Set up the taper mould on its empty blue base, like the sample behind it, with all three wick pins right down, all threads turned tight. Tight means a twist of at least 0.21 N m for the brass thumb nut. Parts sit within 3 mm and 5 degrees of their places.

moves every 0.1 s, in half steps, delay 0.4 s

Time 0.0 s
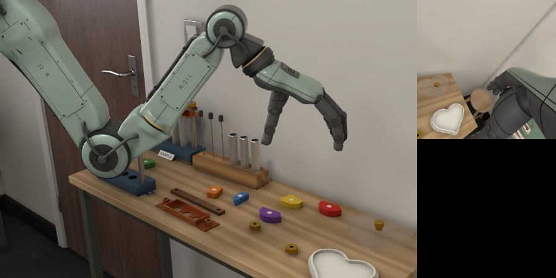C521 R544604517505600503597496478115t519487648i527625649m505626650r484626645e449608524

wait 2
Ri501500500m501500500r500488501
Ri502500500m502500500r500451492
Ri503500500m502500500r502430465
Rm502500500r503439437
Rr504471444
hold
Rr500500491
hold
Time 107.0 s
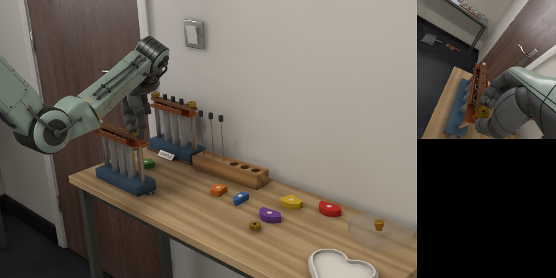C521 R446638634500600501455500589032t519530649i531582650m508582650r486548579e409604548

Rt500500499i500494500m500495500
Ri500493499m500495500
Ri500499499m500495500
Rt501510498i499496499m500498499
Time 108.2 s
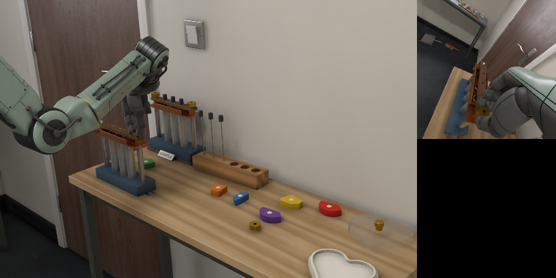C521 R446638634500600500461500592018t519535648i531572650m507573649r486548576e407606546

R503510500499572499500t506523492i498489496m500489495r500501497
R503512497499570499500t507521492m500489495r500501497
R504510496499572499500
R506510494499572501500
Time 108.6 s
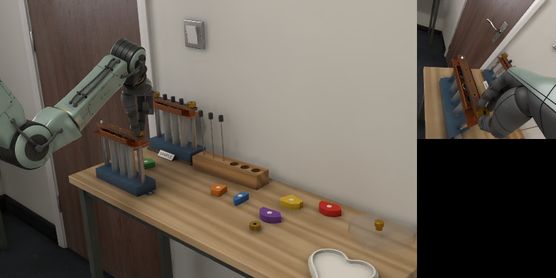C521 R446636634499600500517500599006t516544646i530566649m507572649r486549572e396611539

R507510493499572501500r500502499
R506510492497572500500
R506510492497574500500
R506510489497576500500t514517495i498496498
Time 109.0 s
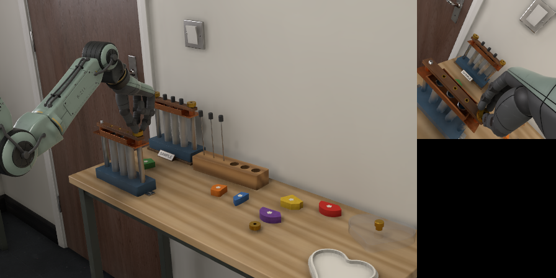C521 R446636635500600501565499576003t510546645i530563648m508574649r486550569e390613540

R503510489497578503500t514513496i498498498m499488496
R500510489497566503500t515514496r500499500
R500510486496536501500t514515495i498497498
Rt513512496i499499499m499488496
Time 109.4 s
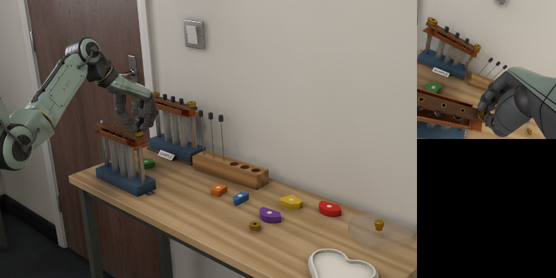C521 R446636635501600502595499532002t507547644i530562647m508574648r486552568e388610547

Rt513507498i500501500m499490497r500500501
Rt513502500i500504501m499493498r500499502
Rt510501501i500505502m499494499r500499503
Rt508495502i501510503m499499500r500498505
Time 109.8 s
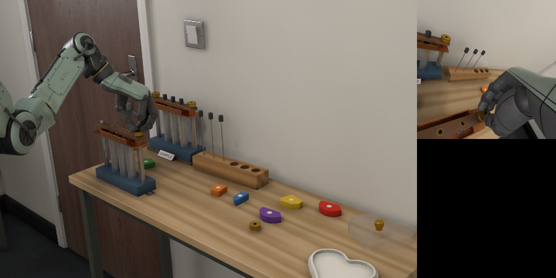C521 R446636636501600502600499497002t507547644i530561646m509575649r486551568e388607554

Rt506487503i502517503m499504500r500499507
Rt505484503i501520503m499506501r500499507
R503510486t503483503i500517503m499506501r500499506
Rt501490502i499510501m500504501
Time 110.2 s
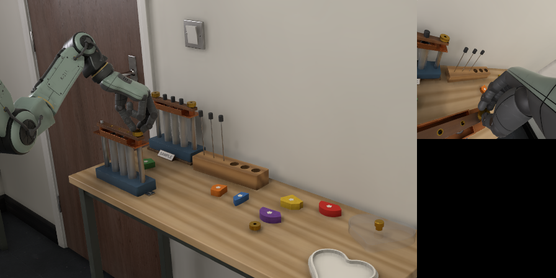C521 R446636635501600502600499497004t514546645i530563647m509576649r486550570e388607554

Rt500497500i499503500
Rt500501500i500501500r500500501
R500492500
R501474499
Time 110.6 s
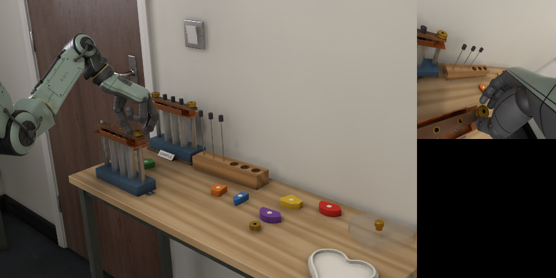C521 R447638633500600501600500495033t520530649i531581650m508582650r486548578e388607553

R507460493499502499500t500498500i500502500m500503500
R520454483500502494500
R536470471499504487500
R550500459496508479500i500501500
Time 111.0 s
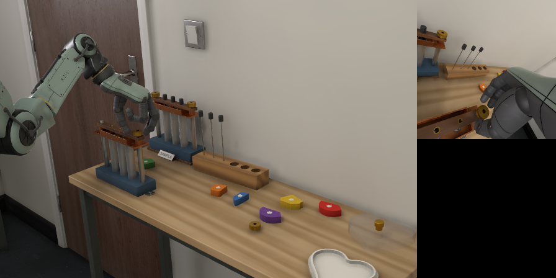C521 R446636634500600500600500495035t520529649i531583650m508583650r486548580e389607554

R563526450496512473500
R570540443496512470500
R571542441496510470500
R576544440497512472500
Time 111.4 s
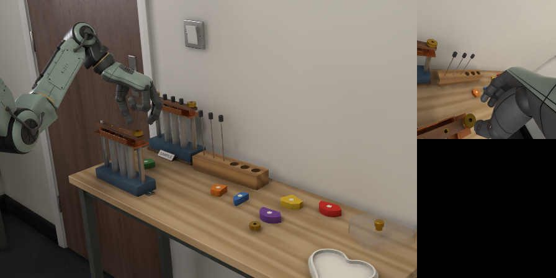C521 R453629629508600499599492493039t520527649i531585650m508586650r486548580e389608552

R577542438497512477500
R577542438497512489500
R580540439499512496500
R581538437500512497500
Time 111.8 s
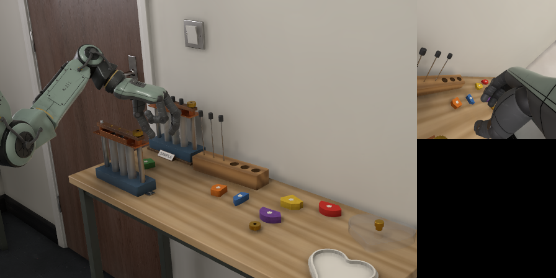C521 R469637616528596495595471484040t520527649i531585650m508586650r486548580e389612543

R581536437501510501500
R581536437506512511500
R584534437508512520500
R587532434511512526500
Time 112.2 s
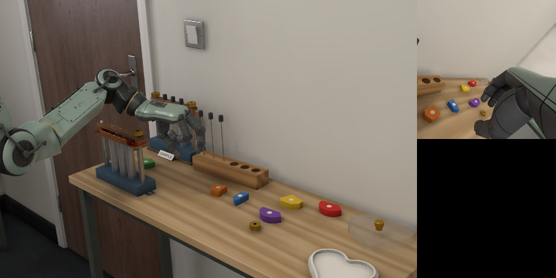C521 R487646602535593490590464476040t520527649i531585650m508586650r486548580e393613538

R585532436511512528500
R581530440511510528500
R568534447510510524500
R548542461507508516500
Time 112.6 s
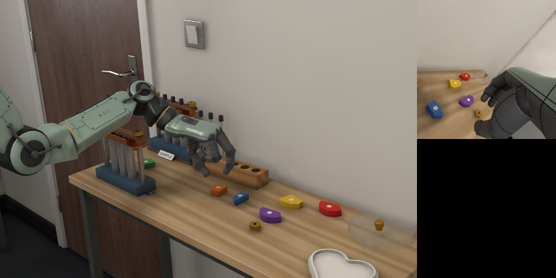C521 R505654588523597492591476467040t520527649i531585650m508586650r486548580e404610537

R530544476506504509500
R513540490
R503528500500500500500
R500514500
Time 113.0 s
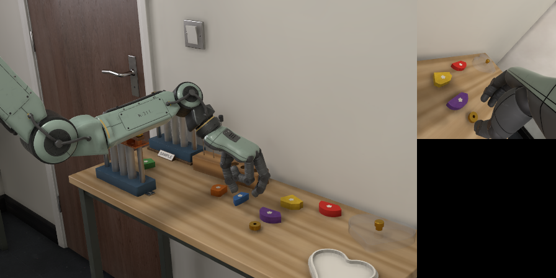C521 R521662576503600498591497458040t520527649i531585650m508586650r486548580e419603538

hold
hold
hold
hold
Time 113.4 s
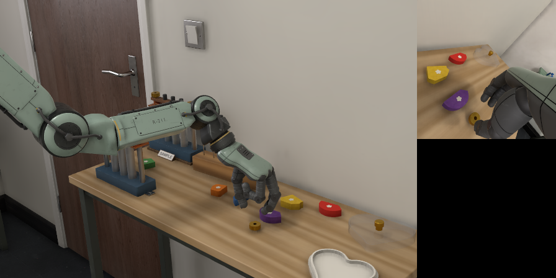C521 R523670574500600500591500458040t520527649i531585650m508586650r486548580e422602538

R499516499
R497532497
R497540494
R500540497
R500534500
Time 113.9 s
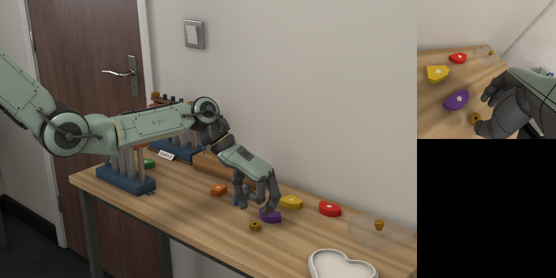C521 R523671574500600500591500458040t520527649i531585650m508586650r486548580e422602538

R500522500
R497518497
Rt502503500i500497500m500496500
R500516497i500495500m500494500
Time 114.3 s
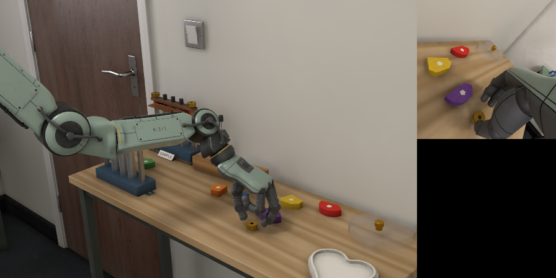C521 R523679573500600500591500458042t519524649i531585650m508586650r486548580e423601538

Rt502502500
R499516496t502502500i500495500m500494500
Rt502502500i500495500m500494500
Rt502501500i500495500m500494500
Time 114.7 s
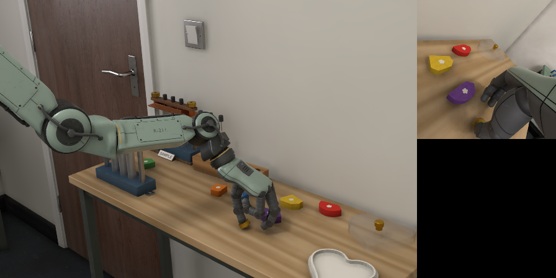C521 R523679573499600501591501458041t517523649i531583650m508583650r486548580e423600538

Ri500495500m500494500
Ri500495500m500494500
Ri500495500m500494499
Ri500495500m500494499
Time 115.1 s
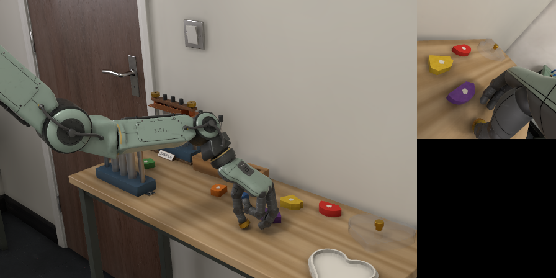C521 R523679573499600501591501458035t517522648i531578650m508577650r486548580e424600538

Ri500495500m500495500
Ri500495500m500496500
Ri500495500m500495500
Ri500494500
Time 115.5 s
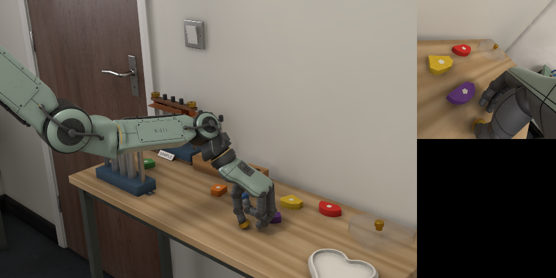C521 R523679573499600501591501458029t518522648i531572650m508569650r486548580e424600538

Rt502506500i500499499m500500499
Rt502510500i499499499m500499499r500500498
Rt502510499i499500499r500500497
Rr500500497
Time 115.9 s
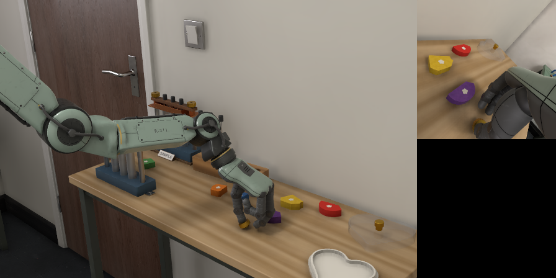C521 R523679573499600501591501458023t518522648i531566650m508563650r486548580e424600538

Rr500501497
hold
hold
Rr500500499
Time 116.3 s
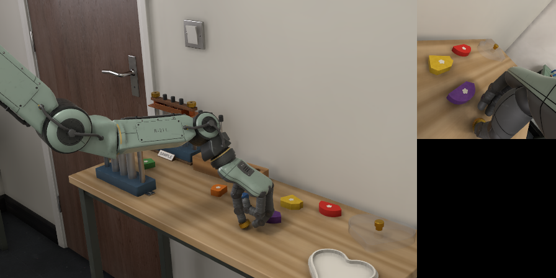C521 R523679573499600501591501458020t518524648i530564649m508562649r486548578e423600538

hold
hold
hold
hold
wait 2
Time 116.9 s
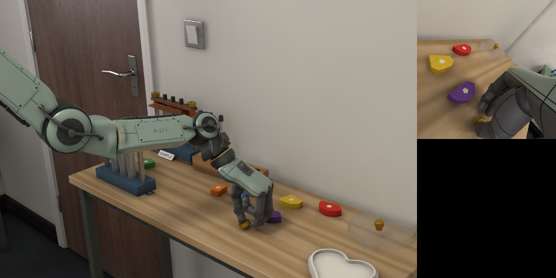C521 R523679573499600501591501458019t517524648i530564649m508562649r486549575e423600538

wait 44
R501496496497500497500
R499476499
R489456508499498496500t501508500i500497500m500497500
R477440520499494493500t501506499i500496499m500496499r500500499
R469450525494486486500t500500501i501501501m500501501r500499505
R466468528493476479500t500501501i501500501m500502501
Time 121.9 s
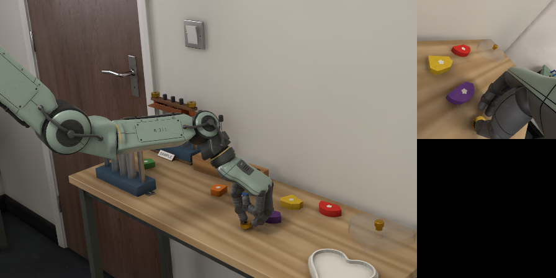C521 R523677573500600500591500458013t519531647i530564649m508562649r486549575e422601538

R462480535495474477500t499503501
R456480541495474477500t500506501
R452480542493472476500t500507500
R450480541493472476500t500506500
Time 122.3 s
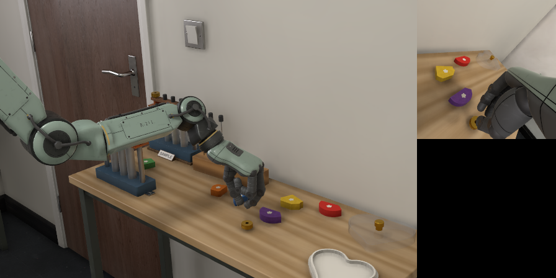C521 R517666578510599498594490468009t520534648i531563650m508561649r486548578e412608535

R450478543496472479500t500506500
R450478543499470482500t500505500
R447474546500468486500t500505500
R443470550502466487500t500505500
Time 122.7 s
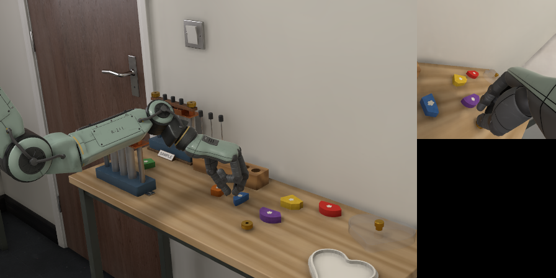C521 R508661587529596497595471488001t520541649i531561650m508561650r486548580e398614530

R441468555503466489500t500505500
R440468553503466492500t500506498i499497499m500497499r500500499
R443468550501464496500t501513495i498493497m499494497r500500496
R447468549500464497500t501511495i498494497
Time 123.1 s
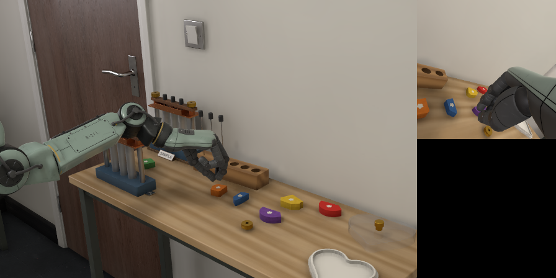C521 R497655598540591505591459511000t520547649i531561650m508561650r486548580e388617524

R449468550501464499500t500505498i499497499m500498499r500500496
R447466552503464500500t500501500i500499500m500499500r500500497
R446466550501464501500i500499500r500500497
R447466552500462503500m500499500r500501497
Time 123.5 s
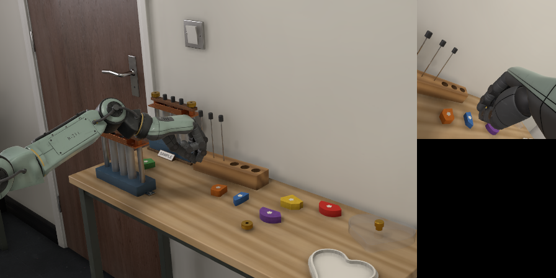C521 R484648610542589516582455535000t519550648i531560649m508560649r486548576e382619520

R447466552500462503500
R447466552500464503500r500501500
R446466553500464503500m500499499
R446464556497464503500
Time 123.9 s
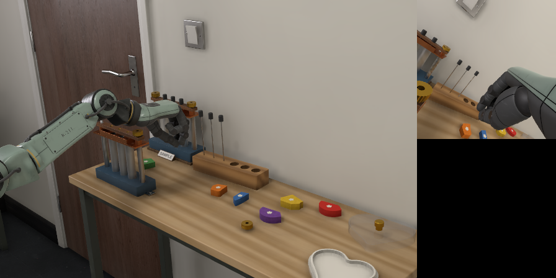C521 R472640622536589527570455556000t519548648i531561650m508561650r486548573e381619519

R441466557496464504500
R439470557496464504500
R444476552491466506500
R449484545487468507500
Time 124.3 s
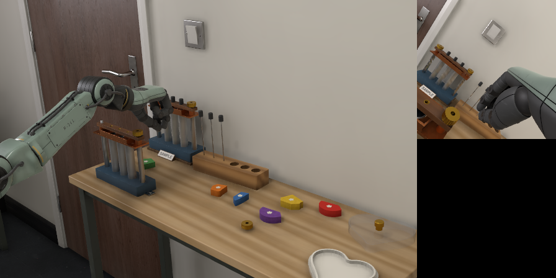C521 R459632634527590535552456573000t519549648i531561650m508561649r486549573e383618523

R450488541483470505500
R449492539480470503500
R444492540479470504500
R443494542477470505500
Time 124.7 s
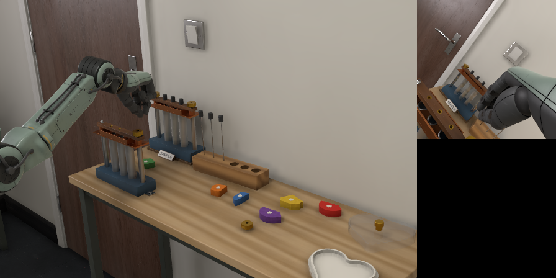C521 R446627645515593534533463587000t519549648i531561650m508561649r486549573e388616531

R442494543479470504500
R443496542479470504500
R446496539479472504500
R449498536482472504500
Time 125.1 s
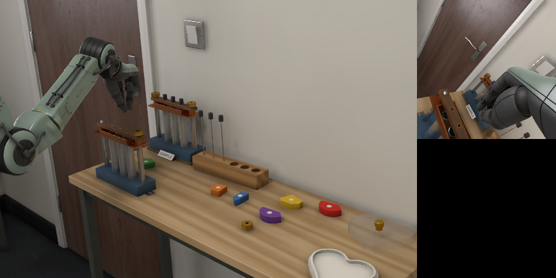C521 R433626654507598520512479597000t519549648i531561650m508561649r486549573e392611544

R457512531484478504500
R466526522489484503500
R481532513
R494530506
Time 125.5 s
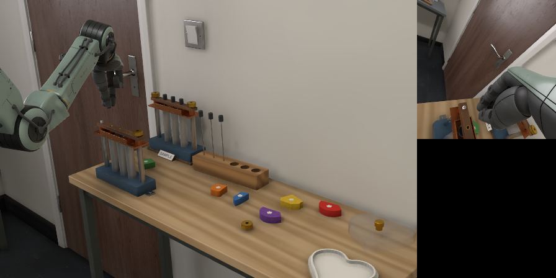C521 R421625662501600505491495599000t519549648i531561650m508561649r486549573e395604557

R499520499500500500500
hold
hold
hold
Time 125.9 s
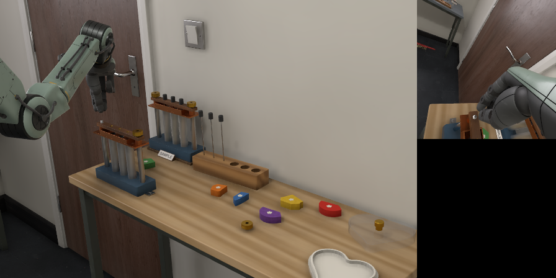C521 R416632665500600500483500599000t519549648i531561650m508561649r486549573e394602561

hold
hold
R501498499
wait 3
R501482499
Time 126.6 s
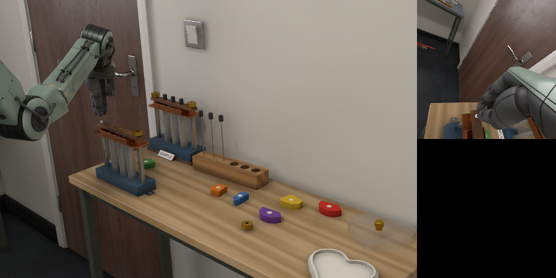C521 R416633665500600500483500599000t519549648i531561650m508561649r486549573e394602561

R506462494
R521458482507506501500t500497500i500506501m500505501r500500502
R537468466514510500500t500486500i501514501m500516501r500499505
R554488447520514500500t500482501i502521501m501521502r500499506
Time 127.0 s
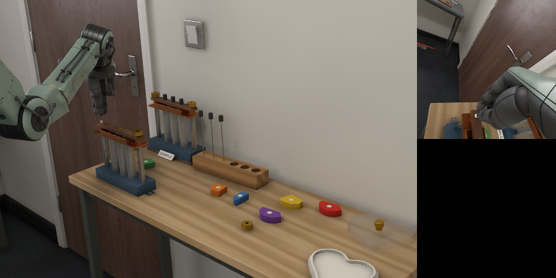C521 R416631665500600500483500599000t519549648i531561650m508561649r486549573e394602561

R569504433524518502500t500481500i500517500m500516499r500499505
R576514426525520503500i499513499m500511499
R578518426528520503500
R578524426525520500500
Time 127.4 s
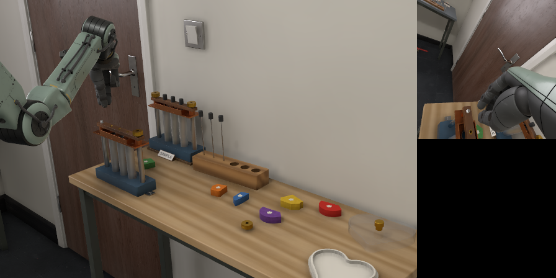C521 R424624658500600510490490599016t519538649i532573651m508574650r486549577e396606553

R577528427523520497500i500501500
R577530427523520497500
R578534429520520497500
R577534430514520497500
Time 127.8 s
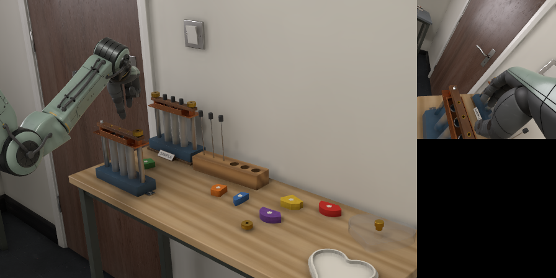C521 R441627643502595530506470595039t519527648i531586650m508585649r486548579e394614534

R577534433506520497500
R577534433501522499500
R577532433500522500500
R577532433497522500500
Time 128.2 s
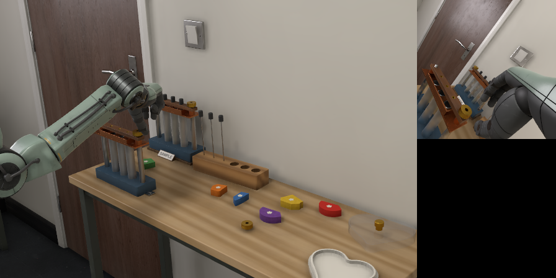C521 R459634627509590543519456588040t519526648i531586650m508585650r486548580e389617521

R578532434493522501500
R580530436486520506500
R578530437480520508500
R577532438479520510500
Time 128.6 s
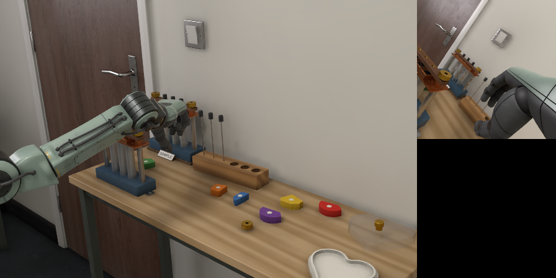C521 R476641612516589542533455583040t519526648i531586650m508585650r486548580e389618517

R576532437477520511500
R574534436477520514500
R573536437476522515500
R571536438476520515500
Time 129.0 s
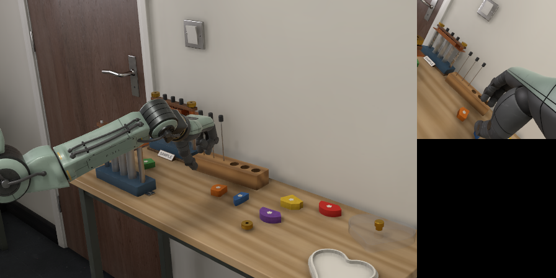C521 R494649597515595528548468582040t519526648i531586650m508585650r486548580e397616518

R564536443479518515500
R549542455483514511500
R533548471487510507500
R514544486
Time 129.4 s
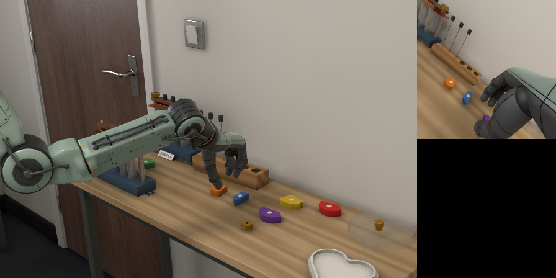C521 R510657582506599510563488577040t519526648i531586650m508585650r486548580e410611521

R503534497
R500520500
R500506500
hold
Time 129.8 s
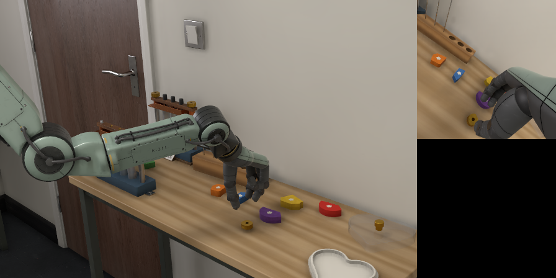C521 R518667574499600500569500572040t519526648i531586650m508585650r486548580e419607522

hold
hold
R500516503
R503532503
R503540503500502500500
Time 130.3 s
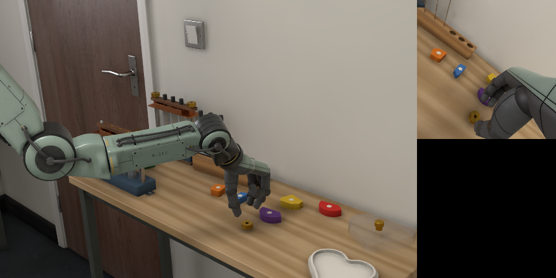C521 R518670574500600500569500572040t519526648i531586650m508585650r486548580e419607522

R501540501
R500532500
R500522500
R500510500499500499500
